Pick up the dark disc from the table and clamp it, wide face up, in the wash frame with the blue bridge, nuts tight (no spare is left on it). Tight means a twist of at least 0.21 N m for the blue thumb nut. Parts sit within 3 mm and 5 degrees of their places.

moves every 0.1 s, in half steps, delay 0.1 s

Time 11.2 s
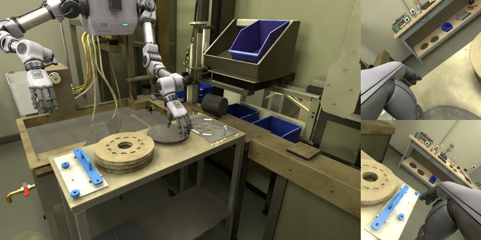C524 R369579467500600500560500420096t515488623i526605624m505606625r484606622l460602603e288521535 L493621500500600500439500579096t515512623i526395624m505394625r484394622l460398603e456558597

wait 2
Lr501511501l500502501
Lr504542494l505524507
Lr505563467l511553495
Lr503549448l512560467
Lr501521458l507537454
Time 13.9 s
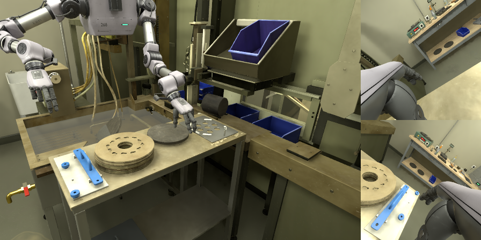C524 R369579467500600500560500420096t515488623i526605624m505606625r489540566l473537560e288521535 L506614493516598486432521570096t515512623i526395624m505394625r489460566l473463560e458556595

L566430458465488471500
L565418455461490471500
L558406452456496471500
L548394448454504470500
L538386447452512471500
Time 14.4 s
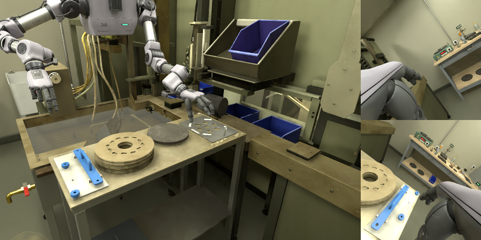C524 R369579467500600500560500420096t515488623i526605624m505606625r489540566l473537560e288521535 L523590480541579454439561551096t515512623i526395624m505394625r489460566l473463560e461552592

L524384447454520475500
L508386449458528476500
L493390453464536479500
L478402457474542486500e513478482
L470416464484548488500e513476482
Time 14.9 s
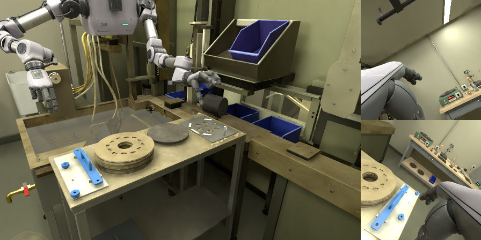C524 R369579467500600500560500420096t515488623i526605624m505606625r489540566l473537560e288521535 L524559465535549420467586538096t515512623i526395624m505394625r489460566l473463560e465546587

L465434471496550494500e513476482
L465452480507548499500
L472472489520544505500
L480488500532536508500
L491498509540526510500
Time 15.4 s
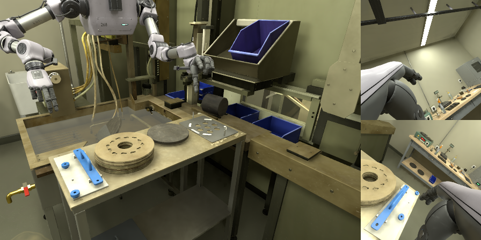C524 R369579467500600500560500420096t515488623i526605624m505606625r489540566l473537560e288521535 L514549460500557418485581557096t515512623i526395624m505394625r489460566l473463560e469539582

L502504519547516513500
L517508530551506515500
L529506538552494515500
L537504544552484515500
L540498547549476514500
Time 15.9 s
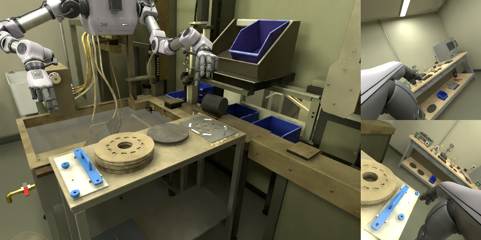C524 R369579467500600500560500420096t515488623i526605624m505606625r489540566l473537560e288521535 L519551470488586451477546586096t515512623i526395624m505394625r489460566l473463560e472533578

L543494551545470512500
L545490551540466510500
L544484549534462507500
L540482547528462506500
L534480542524466505500
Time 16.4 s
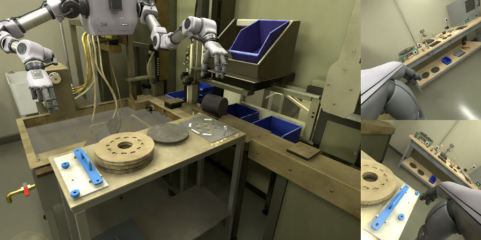C524 R369579467500600500560500420096t515488623i526605624m505606625r489540566l473537560e288521535 L530549484489597478447513584096t515512623i526395624m505394625r489460566l473463560e474528576

L530482536519470502500
L524484529514474502500
L518488524511480501500
L510490516507486499500
hold
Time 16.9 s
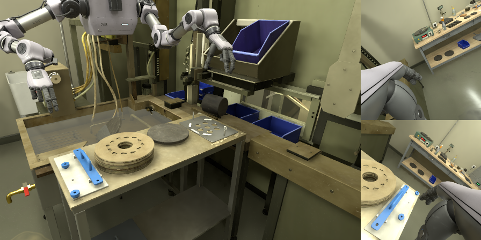C524 R369579467500600500560500420096t515488623i526605624m505606625r489540566l473537560e288521535 L536545492491599488429502571096t515512623i526395624m505394625r489460566l473463560e475525575

hold
L500500500
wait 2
R524494500t500503501i500497501m500497500 Lt500497501i500503501m500503500
R552488502501502498500t500506501i499494501m500493500 Lt500494501i499506501m500507500
R585482506t500509501i499491501m500491500 L504500502t500491501i499509501m500510500
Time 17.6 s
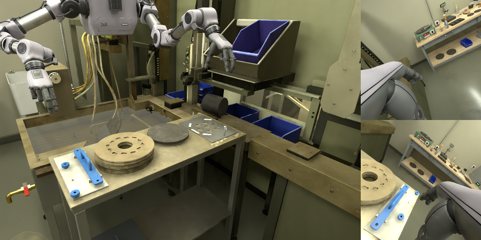C524 R372579467500600500560500420096t515489623i526604625m505604625r489540566l473537560e295535539 L535545492491599488429502571096t515511623i526396625m505396625r489460566l473463560e475525574

R599476504501502498500t500510501i499490500m500490500 Lt500490500i499510500m500510500
R610472505501502498500t500510500i499490500m500490500 Lt500490500i499510500m500510500
R608474504501504498500t500511500i499490500m500489500 Lt500490500i499510500m500510500
R607474503501504498500t500511500i499490500m500489500 Lt500489500i499510500m500511500
R607474503501502498500t500511500i499490500m500489500 Lt500489500i499510500m500511500
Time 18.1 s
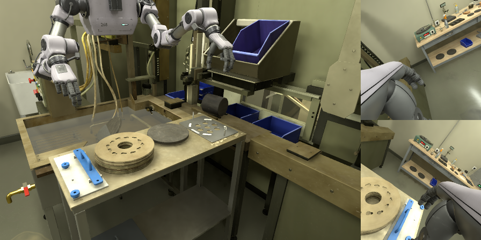C524 R398573469503600501558499418067t515506625i524587626m505588625r489540566l473537560e344565544 L536545493491599489429502571067t515495624i524413626m505412625r489460566l473463560e475525575

R608470499501502498500t500504500i500499500m500498500r500500499l500500499 Lt500492500i500502500m500503500r500500499l500500499
R605470496501504498500t501514499i500495500m500494499r500500497l500500498 Lt500501500i500500499m500501500r500499500
R606470490501504498500t500499500i500498500m500498500r500501500l500501500 Lt500499500i500502500m500502500
R602470485501504498500t499500500i500499500m500499500r500500501l500500501 Lt500495500i500504500m500504500
R601466481502504496500i500500499m500500501l500500501 Lt501482498i499509500m500508499r500500497l500499498
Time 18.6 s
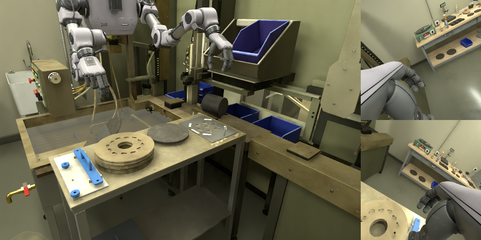C524 R427565468506600503556499417047t515516624i523579626m505579625r489540565l473538559e384561545 L536545493491599489429502571052t515487624i524420625m505420625r489459566l473463559e475525575

R599466475502504496500 Lt500499500i500501500m500501500r500501500l500500501
R598464470502504496500i500499500 Li500498500m500498500l500500501
R597464468500504496500
R592464463500504496500
R592464459500504496500
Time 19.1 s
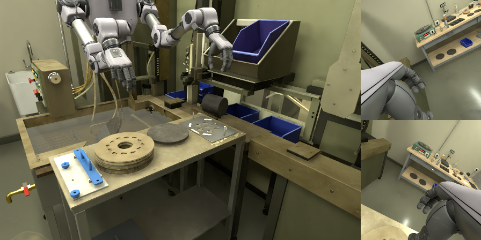C524 R454555461509600504553499415049t515515625i523579625m505579626r489540566l473538560e405546539 L536545493491599489429502571048t515484624i523421625m505421625r489460566l473462559e475525575

R588462453501504494500
R584462451501506494500 Lt500501500
R568466457
R554474465500504496500
R527488479
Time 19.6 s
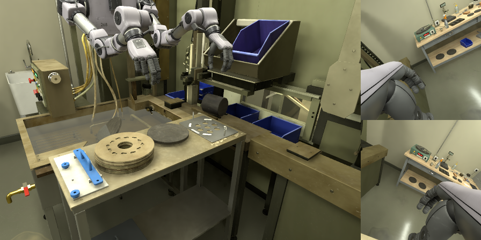C524 R475546450512599506550499413049t515515625i523578626m505579626r489540566l473538560e415526529 L536545493491599488429502571049t515485624i523421625m505421625r489460566l473462559e475525575

R507498490
hold
hold
hold
hold
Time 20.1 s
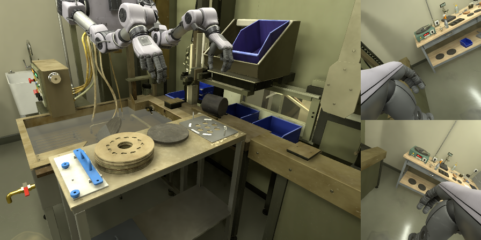C524 R478545448513599505549498413049t515515625i523578626m505579626r489540566l473538560e415525528 L536545493491599489429502571049t515485624i523421625m505421625r489460566l473462559e475525575

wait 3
B500499501
B499496504
B498491509
B498485514
B497480518
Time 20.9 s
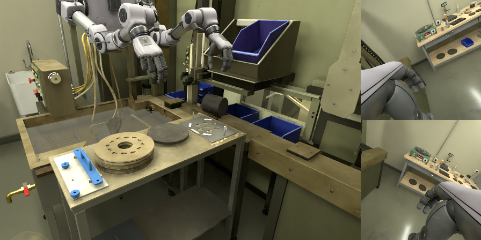C524 R478545449513599506551498414049t515515625i523578626m505579626r489540566l473538560e414525527 L536545495492599488428502569049t515485624i523421625m505421625r489460566l473462559e473525575

B496475523
B495470527
B495466532
B495461536
B495457540
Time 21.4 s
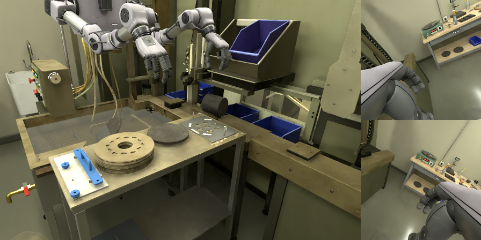C524 R482545450512599507560498420049t515515625i523578626m505579626r489540566l473538560e409525521 L534545502493599487421502561049t515485624i523421625m505421625r489460566l473462559e463525575

B494454543
B493449547
B493446550
B493443553
B493439557
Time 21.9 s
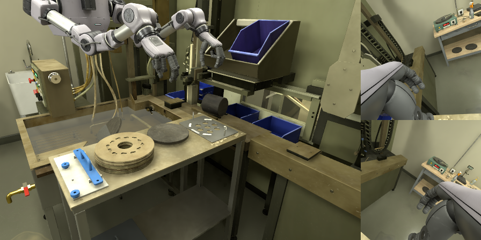C524 R487545453511599509573498432049t515515625i523578626m505579626r489540566l473538560e403525511 L529545514495599486411502546049t515485624i523421625m505421625r489460566l473462559e446525573

B492435561
B492434561
B492431564
B493429566
B492428567
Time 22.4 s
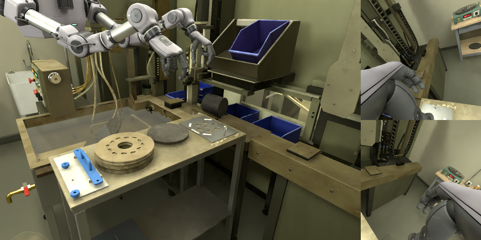C524 R493545459508599511587498451049t515515625i523578626m505579626r489540566l473538560e398525496 L520545528498599485403502524049t515485624i523421625m505421625r489460566l473462559e425525566

B492427568
B492425570
B492423571
R501500498 B492424570
B492423571
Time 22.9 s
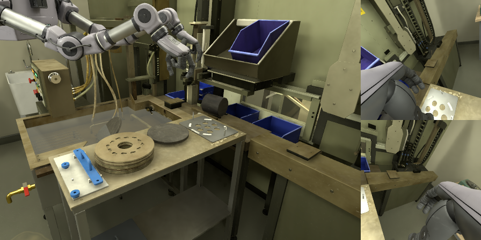C524 R498545467505599513597498475049t515515625i523578626m505579626r489540566l473538560e396525478 L506545540502599486400502498049t515485624i523421625m505421625r489460566l473462559e405525553

B492425570
B492424571
B492426569
B492429566
B492429566
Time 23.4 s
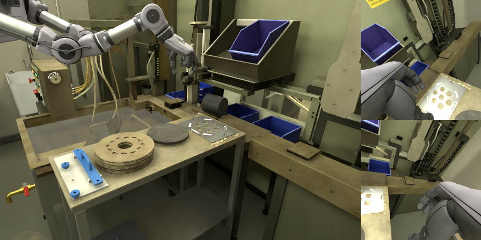C524 R500545476502599514600498500049t515515625i523578626m505579626r489540566l473538560e400525461 L490545549506599487404502473049t515485624i523421625m505421625r489460566l473462559e389525536

B492432563
B492433562
B493437558
B493439557
B493443554
